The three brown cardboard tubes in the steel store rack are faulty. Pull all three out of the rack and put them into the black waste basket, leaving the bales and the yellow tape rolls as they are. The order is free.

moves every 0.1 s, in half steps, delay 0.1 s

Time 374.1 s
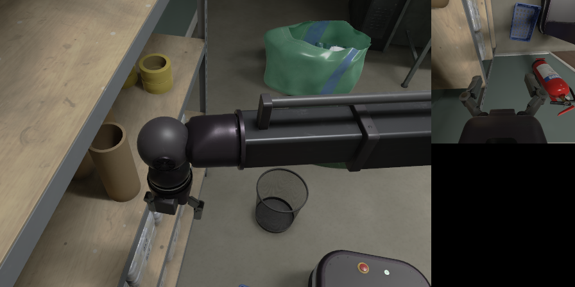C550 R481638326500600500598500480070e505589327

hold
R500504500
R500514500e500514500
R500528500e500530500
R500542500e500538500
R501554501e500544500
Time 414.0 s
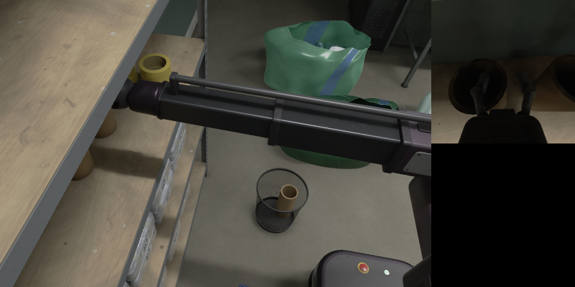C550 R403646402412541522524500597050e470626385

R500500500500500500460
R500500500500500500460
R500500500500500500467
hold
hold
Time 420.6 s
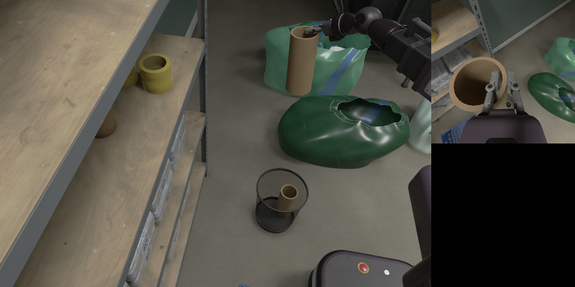C550 R578653497444554563575500567012e615627444

R501526499e499526499
R500534500e500534500
R500540500e500540500
R500544500e500542500
R501548499e499544501
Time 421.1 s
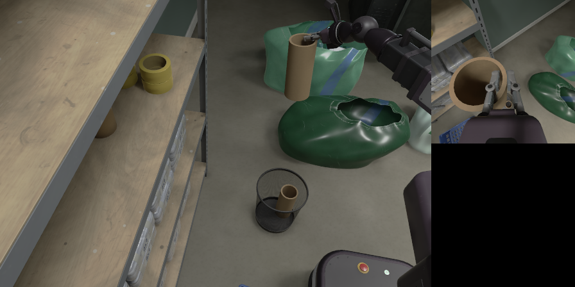C550 R578662497444554563575500567012e615637444

R501554499e497544503
R500556500e497544503
R500554500e497544503
R500552500e499544501
R501552499e499544501
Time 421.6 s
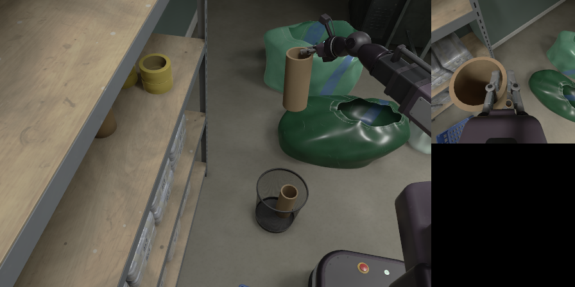C550 R578674497445556562575500567012e615647444

R500552500e500544500
R500550500e500544500
R500550500e500544500
R501550499e500544500
R501552499e500544500
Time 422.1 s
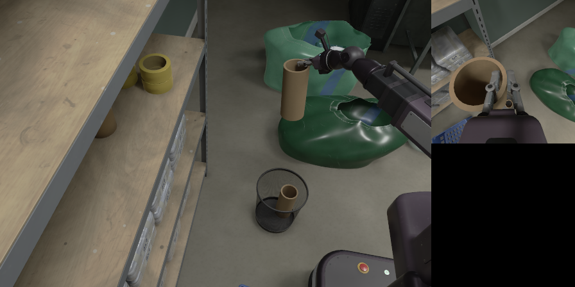C550 R578688497445556562575500567012e615662444

R500552500e499544501
R500552500e499544501
R500552500e499544501
R501554499e499544501
R501550499e500544500
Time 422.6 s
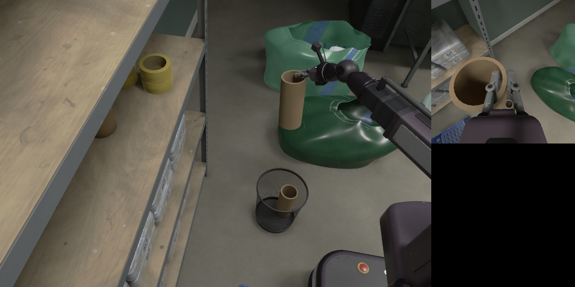C550 R578700497445556562575500567012e615674444

R500550500e500544500
R500552500e499544501
R500552500e499544501
R500552500e500544500
R501552499e500544500
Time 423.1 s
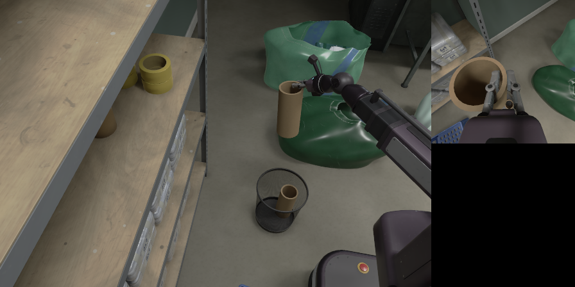C550 R578712497445556562575500567012e615684444

R501552499e500544500
R500550500e500544500
R500552500e499544501
R500552500e500544500
R501552499e500544500
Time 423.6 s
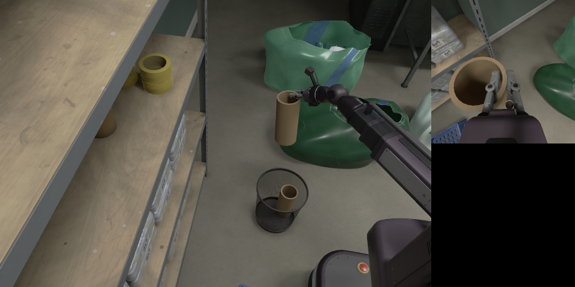C550 R578725497445556562575500567012e615699444

R500550500e500544500
R500552500e499544501
R500550500e500544500
R501552499e500544500
R503550500e500544500
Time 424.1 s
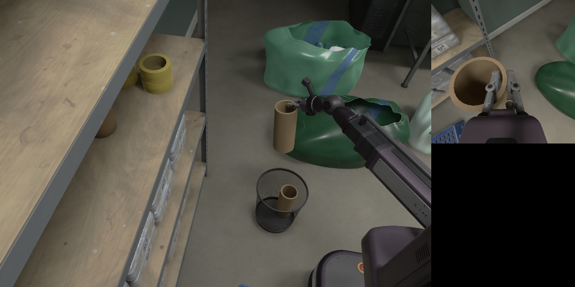C550 R578738497445556562575500567012e615712444

R501550501e500544500
R500546500e500544500
R500542500e500544497
R501534499e500538497
R500524500e501526499
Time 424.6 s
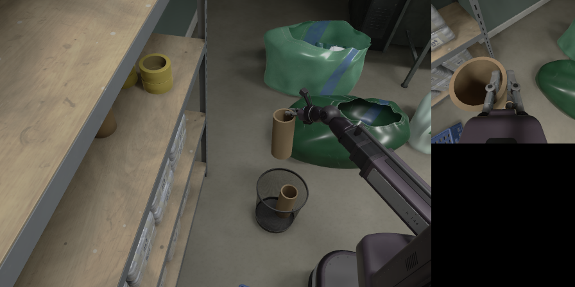C550 R578748497444555562575500567012e615722444

R500516500e499516501
R500510500497500500500e499508501
Re500504500
hold
hold
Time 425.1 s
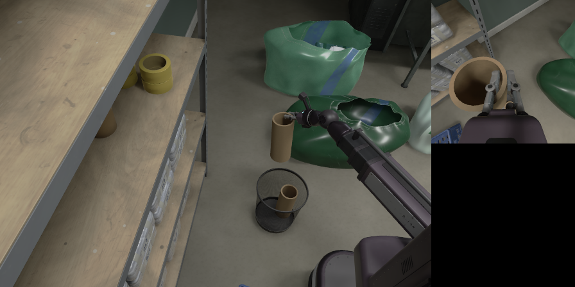C550 R578753497444555562575500567012e615726444

hold
R501504499e500506497
R501514499e500516497
R500522500e499526499
R500530500e500532500
R500538500500500500500e500538500
R500548500e499542501
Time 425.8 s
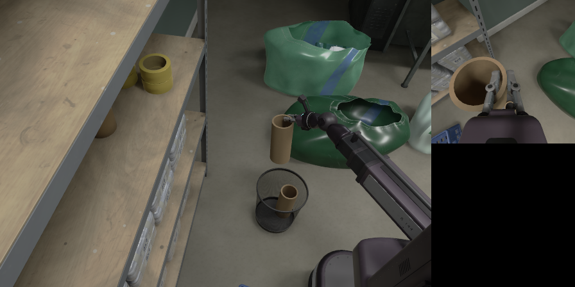C550 R578758497444555562575500567012e615732444

R500554500e497544503
R500554500e499544501
R500552500e499544501
R501552499e500544500
R501550499e500544500
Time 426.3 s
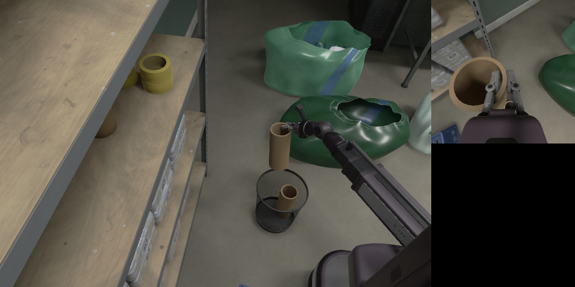C550 R578770497445556562575500567012e615743444

R500552500e500544500
R500552500e499544501
R500550500e500544500
R501550499e500544500
R501552499e500544500
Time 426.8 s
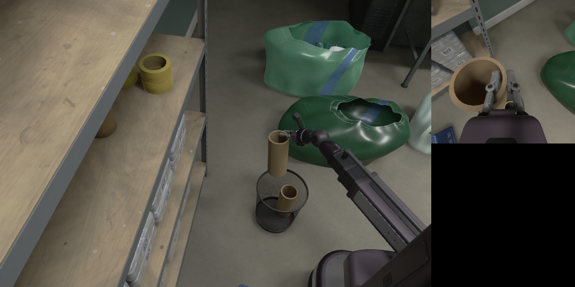C550 R578782497445556562575500567012e615755444

R500552500e500544500
R500552500e499544501
R500550500e500544500
R500550500e500544500
R500550500e500544500
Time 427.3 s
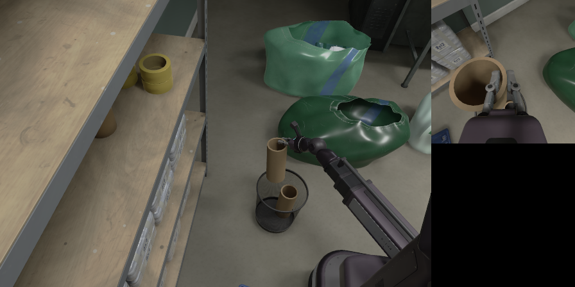C550 R578795497445556562575500567012e615768444

R501548499e500544500
R501550499e500544500
R500550500e500544500
R500550500e499544501
R500550500e500544500
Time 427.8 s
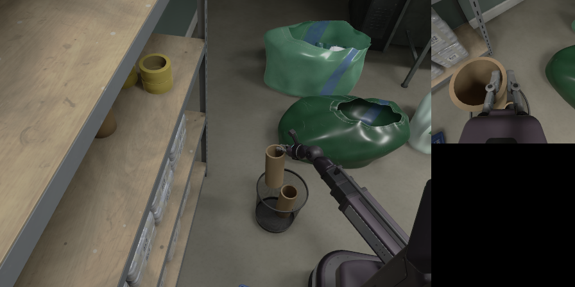C550 R578809497445556562575500567012e615783444

R500552500e500544500
R500550500e500544500
R500548500e501544499
R501542499e503544497
R501534499e503540497
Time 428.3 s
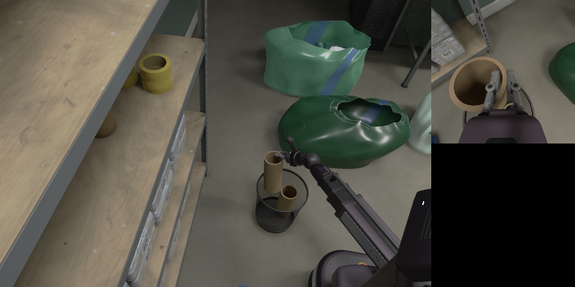C550 R578821497445556562575500567012e615795444

R500522500e501526499
R500512500e500514500
hold
hold
hold
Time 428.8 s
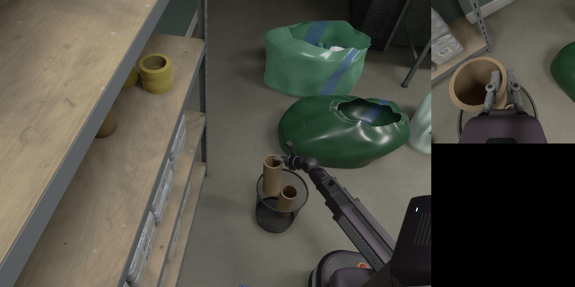C550 R578825497444555562575500567012e615799444

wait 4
R501502501
R501504501e500506500
R500506500e500508500
R500508500e499510499
R500506500e500508500
R500508500e501510499
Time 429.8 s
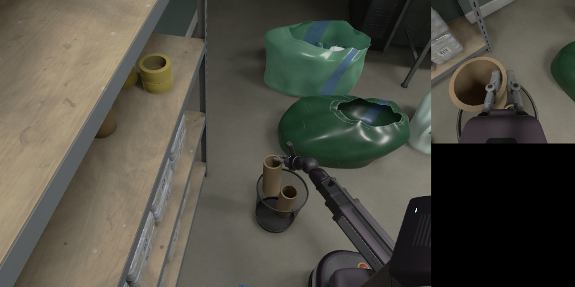C550 R578827497444555562575500567012e615800444

R501508499e500510500
R501510499e500510500
R500508500e500510500
R500510500e500512500
R500510500e500512500
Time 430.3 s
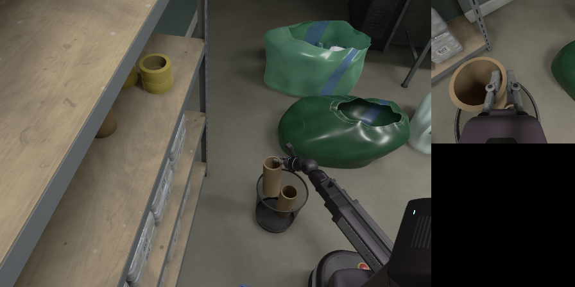C550 R578829497444555562575500567012e615803444

R500510500e500512500
R500510500e500512500
R500510500e500512500
R500508500e500510500
R500508500e500510500
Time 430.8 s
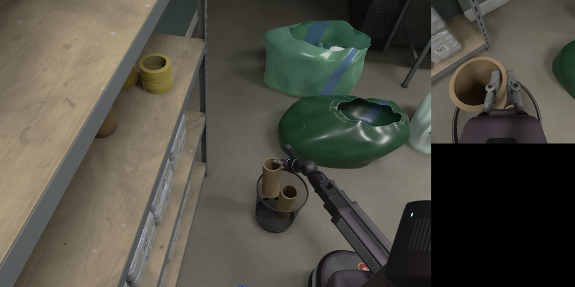C550 R578832497444555562575500567012e615805444

R501508499e500510500
R501508499e501510499
R500506500e500508500
R500504500e500506500
R500504500e500506500
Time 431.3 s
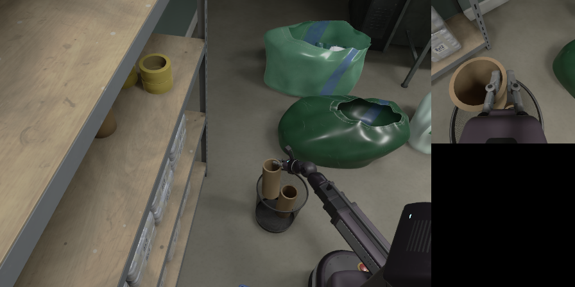C550 R578834497444555562575500567012e615807444

Re500506500
R500502500
hold
hold
R500502500500500500537
hold
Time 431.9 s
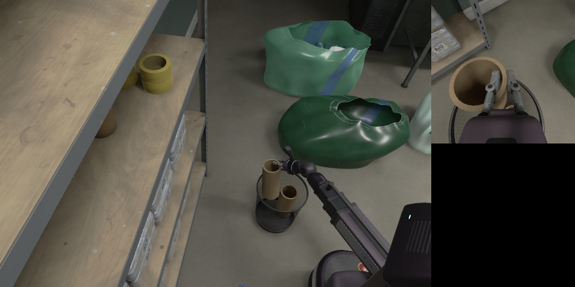C550 R578835497444555562575500567012e615808444

hold
hold
hold
hold
hold
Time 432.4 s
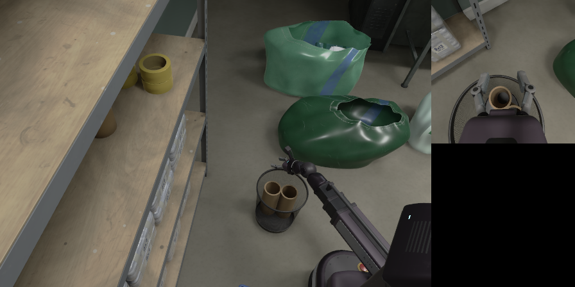C550 R578835497444555562575500567049e615808444

hold
hold
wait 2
R500496500
R500490500
R500484500e500486500
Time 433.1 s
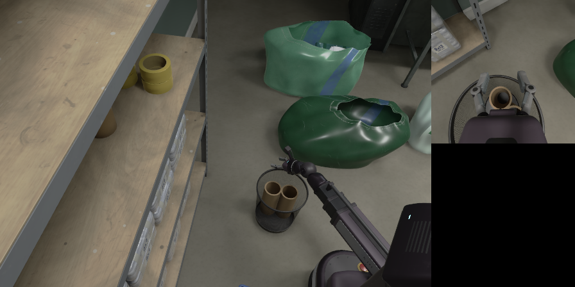C550 R578834497444555562575500567049e615807444

R500478500e500478500
R500472500e500472500
R500464500e500466500
R500458500e501460499
R500452500e501456499
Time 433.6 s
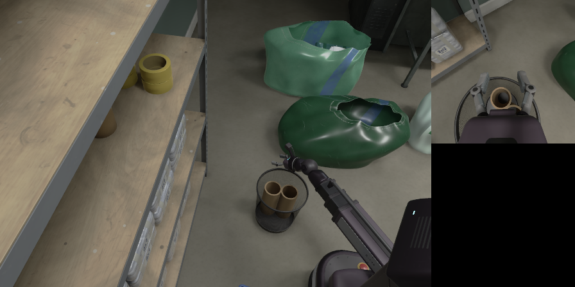C550 R578827497444555562575500567049e615799444

R500448500e503456497
R500442500e504456496
R500444500e503456497
R500446500e501456499
R500448500e501456499
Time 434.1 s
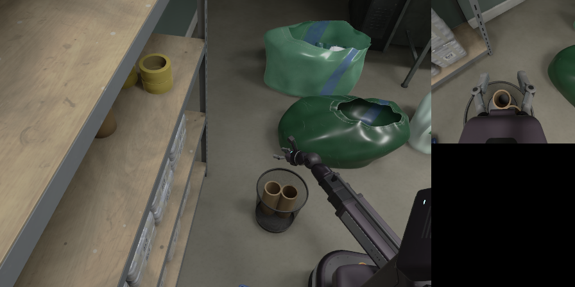C550 R578814497444553563575500567049e616786443

R500448500e501456499
R500446500e501456499
R500448500e501456499
R500448500e501456499
R500448500e501456499
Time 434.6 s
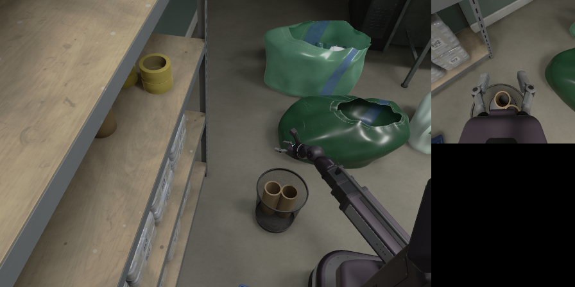C550 R578802497443553563575500567049e616776443

R500446500e501456499
R500450500e500456500
R500450500e500456500
R500448500e500456500
R500446500e501456499
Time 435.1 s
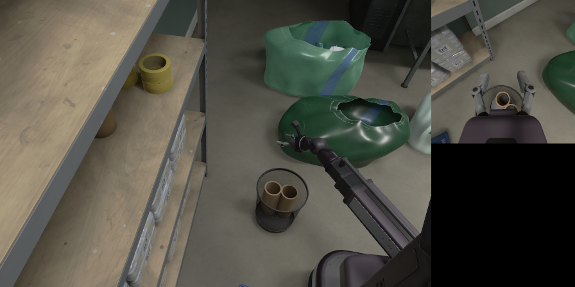C550 R578790497444553563575500567049e616764443

R500446500e501456499
R500450500e500456500
R500450500e500456500
R500448500e500456500
R500448500e501456499
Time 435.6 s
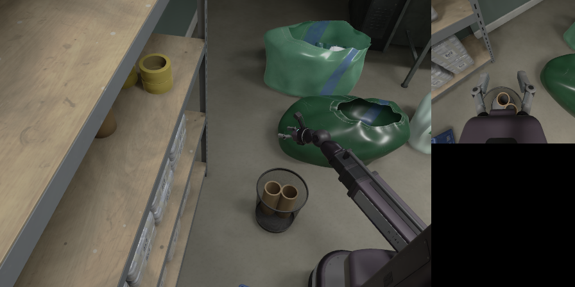C550 R578777497444553563575500567049e616751443

R500448500e500456500
R500448500e500456500
R500446500e501456499
R500448500e500456500
R501448501e500456500
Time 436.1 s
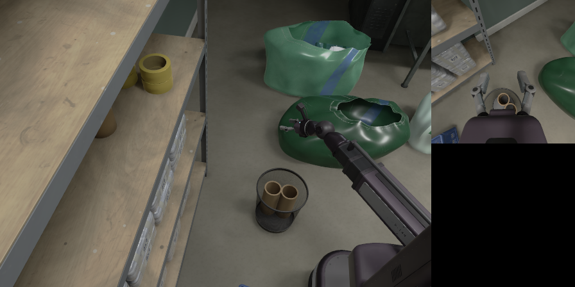C550 R578765497444553563575500567049e616739443

R501448501e500456500
R500448500e500456500
R500448500e499456499
R500448500e500456500
R500450500e500456500
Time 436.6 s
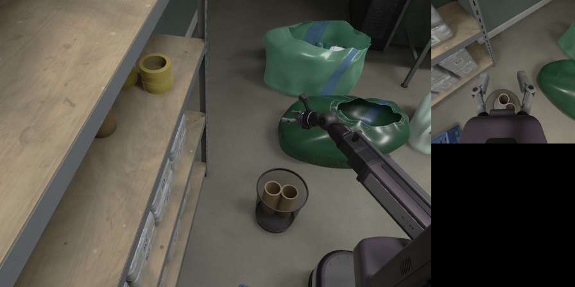C550 R578751497444553563575500567049e616724443

R500448500e500456500
R500450500e500456500
R500454500e499456501
R500460500e497456503
R499468501e499466501
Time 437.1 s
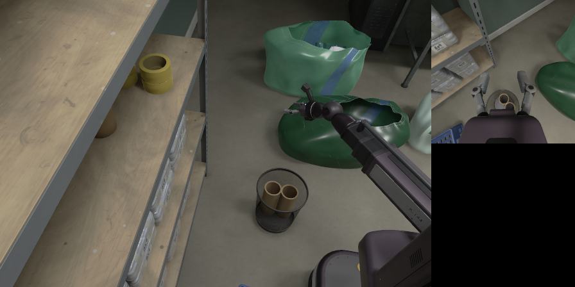C550 R578739497444554563575500567049e616711444

R499478501e499478501
R500488500e500488500
hold
R500498500
hold
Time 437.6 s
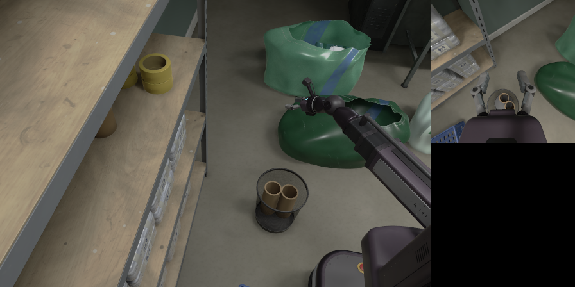C550 R578735497444555562575500567049e615708444

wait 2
R500494500
R500488500e500488500
R500480500e500480500
R501472501e500474500
R501464501e500464500
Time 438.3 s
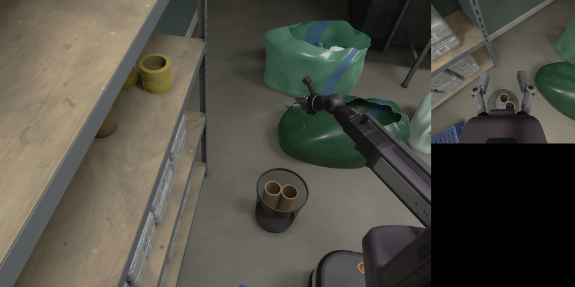C550 R578732497444555562575500567049e615704444

R500458500e501460499
R500452500e500458497
R500444500e501456496
R500440500e504456496
R500444500e503456497
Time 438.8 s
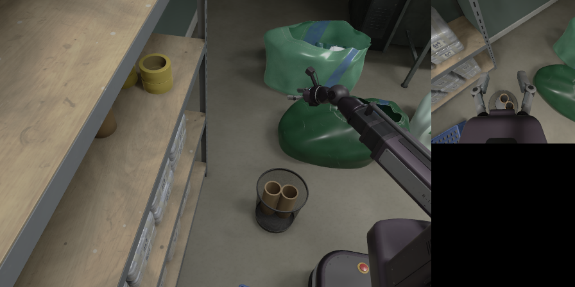C550 R578720497444554563575500567049e616692443

R500448500e501456499
R500448500e501456499
R500448500e501456499
R500448500e500456500
R500448500e500456500
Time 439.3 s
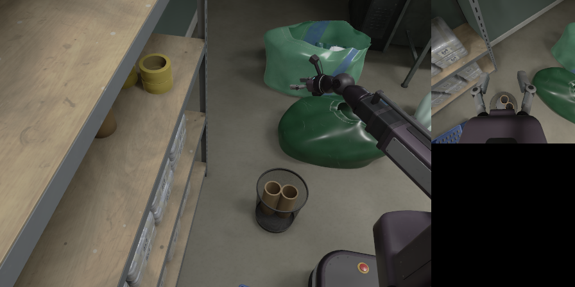C550 R578708497444553563575500567049e616682443

R500448500e500456500
R500448500e500456500
R500448500e501456499
R500448500e501456499
R500448500e501456499
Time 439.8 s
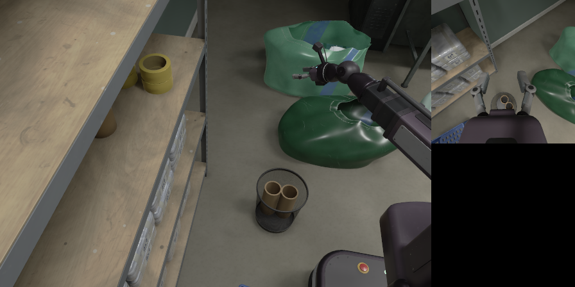C550 R578694497444553563575500567049e616667443

R500446500e501456499
R500446500e501456499
R500448500e500456500
R501450501e500456500
R500450500e500456500
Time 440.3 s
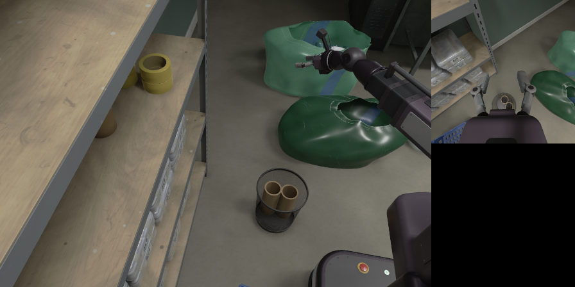C550 R578683497444553563575500567049e616657443

R500448500e500456500
R500446500e501456499
R500448500e500456500
R500450500e500456500
R500448500e500456500
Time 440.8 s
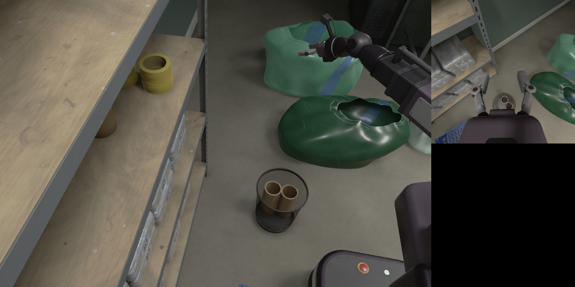C550 R578669497444553563575500567049e616642443

R500448500e500456500
R500448500e500456500
R500452500e499456501
R501458501e497456503
R501466501e497462503
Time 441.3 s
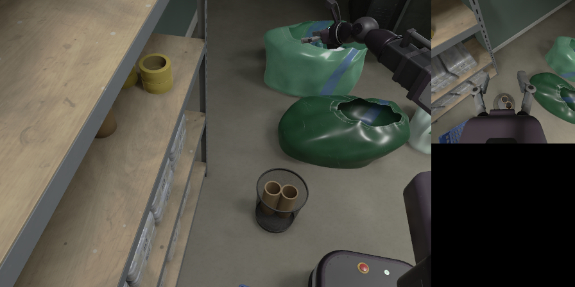C550 R578657497444554563575500567049e616630444

R499476501e499474501
R499486501e499488499
R500494500
hold
hold
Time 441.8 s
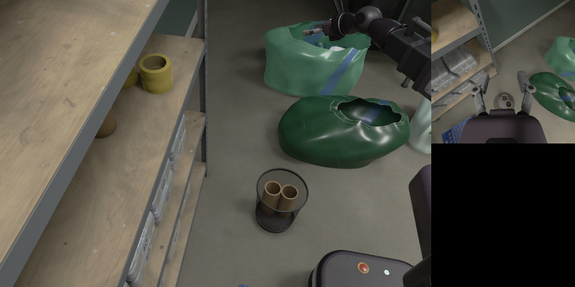C550 R578653497444555562575500567049e615626444

hold
R473498496501498501500
R445494491503494503500
R419492482504492504500
R406492478504490504500
R401490473504490504500
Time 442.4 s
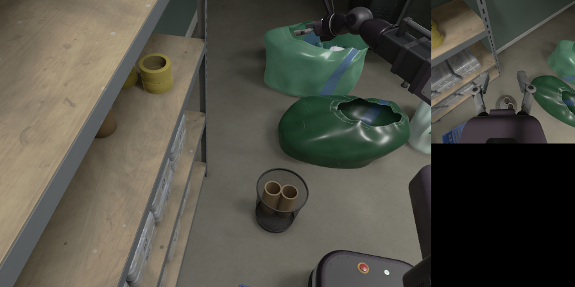C550 R567652495441553561572500569049e608626443

R399490468504490504500
R399490466504490504500
R399490463503488506500
R402490460503488506500
R403490456503490506500
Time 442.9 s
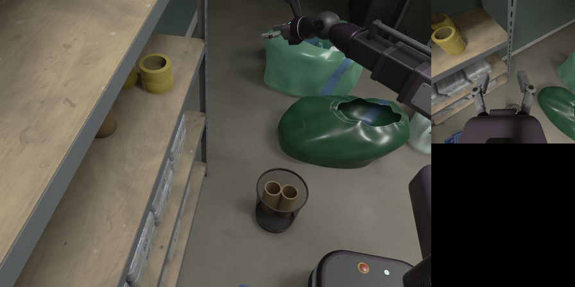C550 R540649487434548557565500576049e587626439

R405490451503490506500
R406490450503488506500
R409490447504488504500
R412490444503490506500
R412490441503490506500
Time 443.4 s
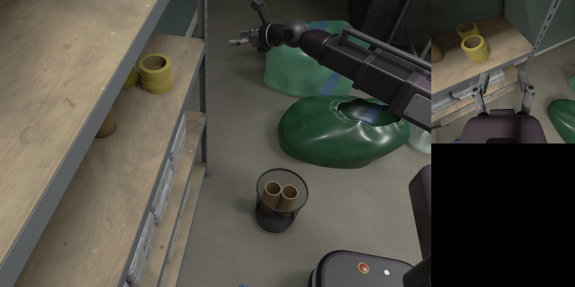C550 R512647473426543552557500582049e564626429

R412490439503490506500
R413490437503490506500
R416490437503490506500
R416490437503490506500
R415490436503490506500
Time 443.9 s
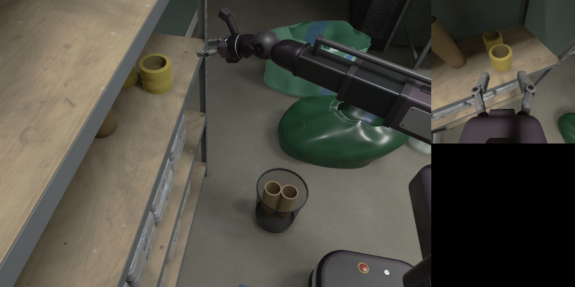C550 R488644456420538546550500587049e545626418

R415490436503490506500
R416490437503490506500
R416490437503490506500
R415490439501492507500
R410490443501492507500
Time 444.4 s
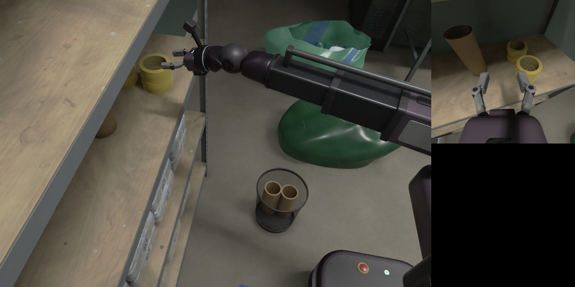C550 R467642441415533541543500590049e530626409

R408490451503492506500
R405492468501494504500
R408492485501496504500
R424492504501498504500
R444494512
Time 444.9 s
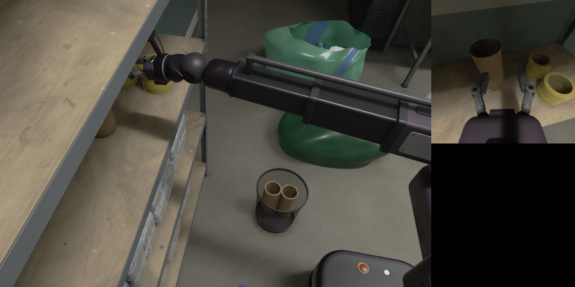C550 R439640431411528537538500592049e504626404

R470498510
hold
R501498501
hold
R497500503
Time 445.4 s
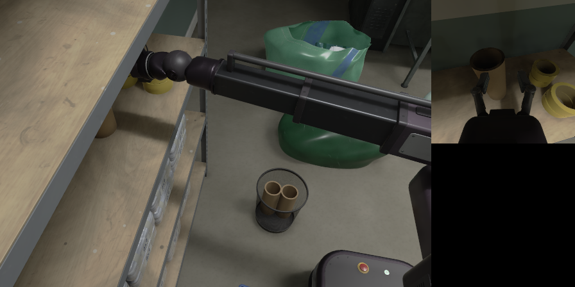C550 R434639433411527536538500593049e500626405

R479500507
R461498515
R442498522
R435500523
R441510520499498496500
